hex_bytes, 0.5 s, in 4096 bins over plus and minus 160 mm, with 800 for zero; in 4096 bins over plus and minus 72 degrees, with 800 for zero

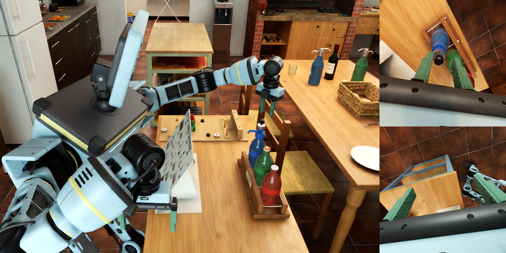R -91 583 522, 0 100 -1, -100 0 3, 110. L 353 621 1206, 1 100 0, 72 -1 -69, 36. Base. Camera 941, 1 50 86, 100 -2 0

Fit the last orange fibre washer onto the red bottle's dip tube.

800800800800800800000C1B3AB8A98037FF6EFAB0800800800
